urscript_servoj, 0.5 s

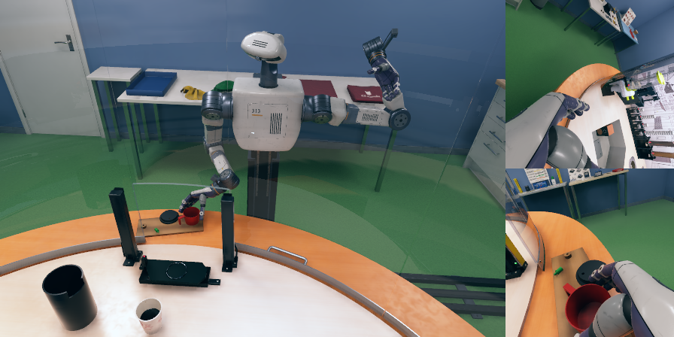R joints -35 7 -19 129 -62 -92 149, 288 -312 846, 67 -31 -68, -43 -90 -1, 92, tips 15 -7 125, 21 100 125, 4 100 125, -13 100 121, -28 100 105. L joints -30 78 130 132 112 -115 147, 219 397 1429, 85 -51 -12, -38 -77 51, 96, tips 15 12 123, 21 -106 124, 4 -106 125, -13 -107 122, -28 -104 102. Torso joints 756. Base. Camera 1372 -43 1823, -83 -1 -56, -2 100 2
servoj([-0.6103, 0.1263, -0.3329, 2.2487, -1.0811, -1.6072, 2.5922]) # right
rq_move(12) # right
set_thumb([0.015, -0.007, 0.125]) # right
set_index([0.021, 0.100, 0.125]) # right
set_middle([0.004, 0.100, 0.125]) # right
set_ring([-0.013, 0.100, 0.121]) # right
set_little([-0.028, 0.100, 0.105]) # right
servoj([-0.5304, 1.3535, 2.2655, 2.2979, 1.9498, -2.0136, 2.5577]) # left
rq_move(0) # left
set_thumb([0.015, 0.012, 0.123]) # left
set_index([0.021, -0.106, 0.124]) # left
set_middle([0.004, -0.106, 0.125]) # left
set_ring([-0.013, -0.107, 0.122]) # left
set_little([-0.028, -0.104, 0.102]) # left
set_torso([0.756])
set_base([0.000, 0.000, 0.0000])

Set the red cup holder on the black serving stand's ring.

rq_move(127) # right
set_thumb([0.015, 0.014, 0.124]) # right
set_index([0.021, 0.074, 0.125]) # right
set_middle([0.004, 0.076, 0.125]) # right
set_ring([-0.013, 0.076, 0.121]) # right
set_little([-0.028, 0.076, 0.110]) # right
set_base([0.000, 0.000, -0.0002])
